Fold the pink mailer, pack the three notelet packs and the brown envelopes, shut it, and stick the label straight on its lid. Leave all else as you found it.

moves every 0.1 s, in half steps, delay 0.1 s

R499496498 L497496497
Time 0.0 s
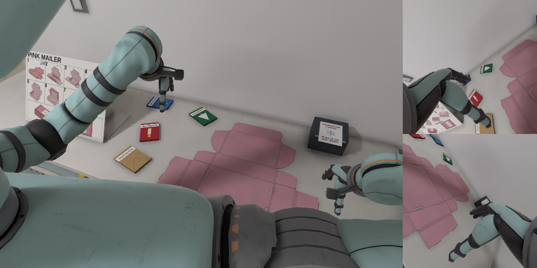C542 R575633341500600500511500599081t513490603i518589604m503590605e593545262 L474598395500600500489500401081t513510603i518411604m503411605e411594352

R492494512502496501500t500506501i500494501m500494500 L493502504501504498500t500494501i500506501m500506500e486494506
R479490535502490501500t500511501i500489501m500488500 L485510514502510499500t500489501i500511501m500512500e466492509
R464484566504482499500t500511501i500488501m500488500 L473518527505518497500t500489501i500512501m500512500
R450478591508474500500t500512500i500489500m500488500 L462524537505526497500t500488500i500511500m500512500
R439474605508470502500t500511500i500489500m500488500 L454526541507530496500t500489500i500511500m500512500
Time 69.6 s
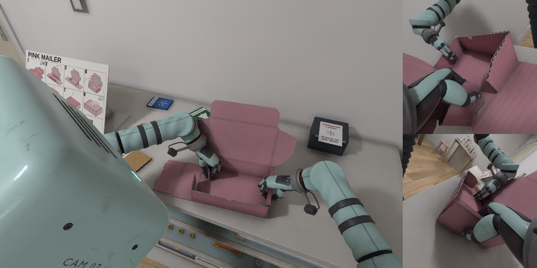C542 R546668363490599505415489551005t511530603i514546603m503550603e578630278 L503671388500600500411500546000t520467604i517459605m504466601e420622366

R493498502492502485500
R495498503497502495500i502485493m500495499
hold
R496498501
Rt505532482i498489494m501495498 Lm500499500
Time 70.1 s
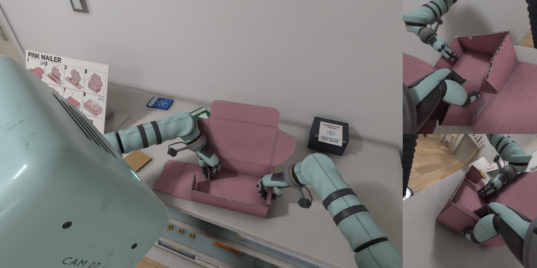C542 R546668363500600500414500552004t512530604i519544603m503549603e578626282 L503671388500600500411500546000t520467604i517459605m504466601e420622366

hold
hold
Ri501487494 Lt494484494i499513494
Lt500501500i500501500m500501500
Li500499500m500499500
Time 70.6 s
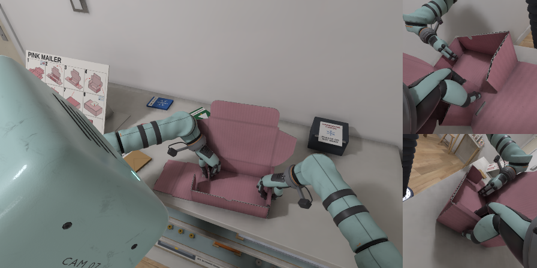C542 R546668363500600500414500552004t511531603i520545603m504549603e578626281 L503671388500600500411500546000t521468604i517459605m504465601e420622366

Ri495491496m500494498 Lt500501500i501498500
Lt499501500i500497500m500497500
L497508497t499502500i500493501m500497501
Rt507531482i498487493 Lt496508500i500485500m500487503
Lt493512500i501480499m500483503
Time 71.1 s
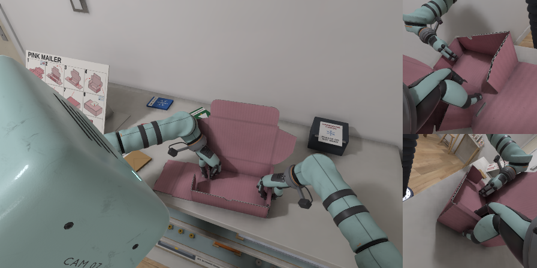C542 R546669363500600500415500552004t510531603i517546603m504550604e578626281 L503671387500600500411500546000t521471604i517458605m504462601e420622366

Lt490513500i501478498m500485503
Li501479497m499490502
Lt491510501i501486498
Lt494504501i500493500m499495501
Lt497500502i500504503
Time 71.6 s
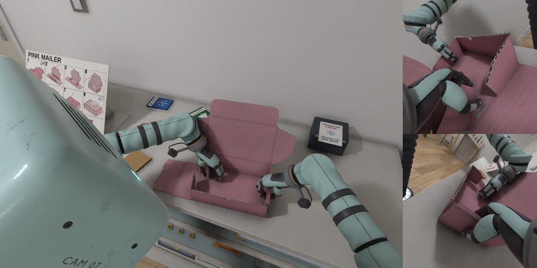C542 R546668363500600500414500552004t510532603i517546603m504550604e578626282 L503671387500600500411500546027t515479603i518433602m503447604e420622366

Lt498498501i500502503m500498501
Lt499486497i499510501m500503500
Lt501474490i499517497m501510497
Rt509530483m500493497 Lt502469486i499521495m501511496
Lt502482492i499517496m500507497
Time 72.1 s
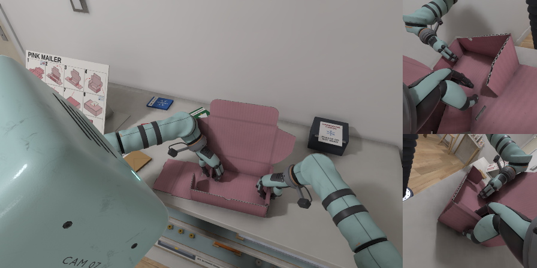C542 R546669363499600500414499552004t510532603i517547603m504551604e578626282 L503671387500600499411500546004t515462599i517441604m504450603e420622366

L496492501t499496500i500507499m500505500
L496466501t498505504i500501501m500503501
L498440499t497509505i500499501m500502501
L497426497t498511505i500495502m500500501
L497434495500494500500t499503501i500498500
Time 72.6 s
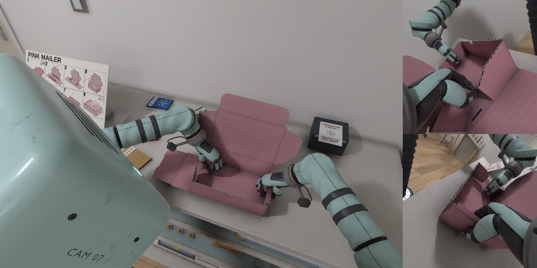C542 R546668363499600500414499552004t512532603i517547603m504550603e578626281 L503663388500600500411500546000t514462601i517448604m504453604e419619367

R499496496 L499460498500482500500t501496498i500501500m500498500
R499496496i500483493 L498474499500468500500t500506500i500494500m500490500
R500498494500500500500 L498472499498456499500t499517502i500487501m500486500
R500498492 L492470500499450496500t499524503i500482501m500482501
R500496492i502482491 L479470502501448490500t499520503i500488501m500486501
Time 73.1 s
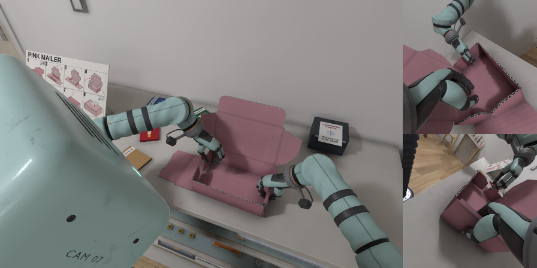C542 R546668362499600500414499552004t512533603i514548604m504550603e579626281 L503652387500600500402500520021t513473603i517437605m504442604e413613370

R498496491502500501500 L448478507500458479500i500495500
R498496493 L411492517499474462500i500501500
R500496494500500500500 L391504524500484450500
L386514531503490447500t500501500
R499498496 L402524542505490447500
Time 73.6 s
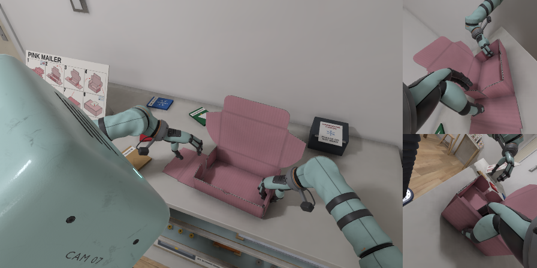C542 R547668361499600501414498552004t513532603i517548604m504549603e580626279 L484650392531595503406531490046t513489605i517431605m504431605e384619364

L425538557507488448500
L446552563508488452500
L460562557508488461500
L475558536506490473500
L490544512504494487500
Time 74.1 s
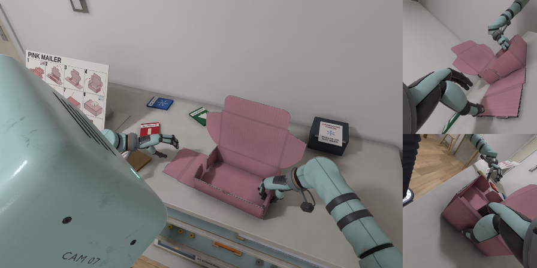C542 R547668361499600501414498552004t513532603i517548604m504549603e580626278 L468662407567573513428568485046t513490605i517431605m504431605e376642344

R499496498 L498524499
L501508498
hold
Rt505529484i500483492
hold
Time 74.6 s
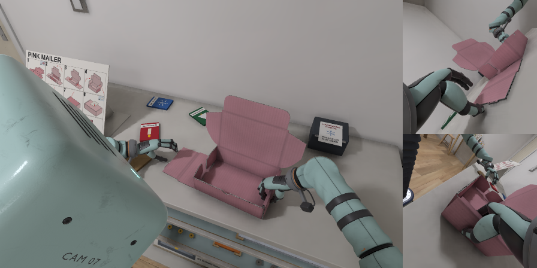C542 R546668360499600501414498552004t513532603i517548604m504549603e580626279 L468666408569571515431571485046t513490605i517431605m504431605e380648340

hold
Ri502481491
L499496498
R501496496 L497496497
Ri499483491
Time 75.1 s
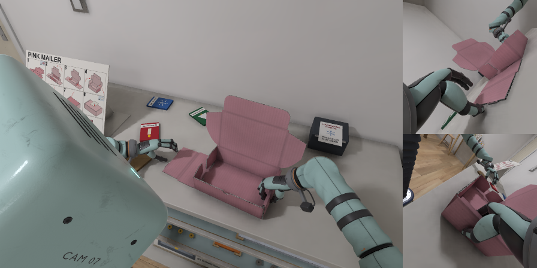C542 R547668360499600501414498552004t513533603i518548604m504549603e580626279 L468666408569571515431571485046t513490605i517431605m504431605e380648340

hold
Rt504529483i498484492
Ri496485493
L502496501500502500500
R499494498505500497500 L513498519500508500500
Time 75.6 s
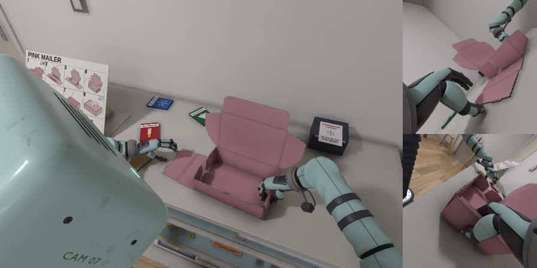C542 R547668360499600501414499552004t514533603i519548604m504550604e580626278 L467666408569571515431571485046t513490605i517431605m504431605e380648340

R497490495510500495500t504528484i498483492 L525498537500514500500
R496488493517500491500 L529496544500516500500
R495484490523500486500 L527496542500516500500
R493482488523500486500i494486494 L518494522
R493484488520498489500i493488495m500492496 L510494501501502502500
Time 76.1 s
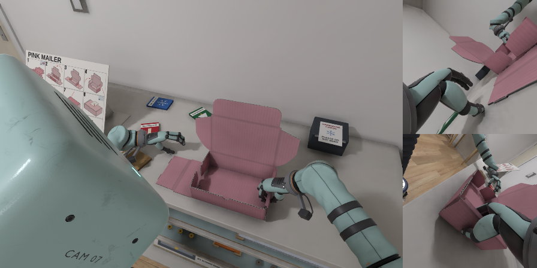C542 R546666359508599515414498552004t514533603i523547604m504551604e581627273 L474666418571570505430571494046t513489605i517431605m504431605e394643351

R496490493512498493500i495487494 L511496491
Ri499482491 L516496488500500500500
R498498499t506529484i499480491m500489495 L519498487
R500498500498500501500 L519498487
R501500502493500504500 L511496491
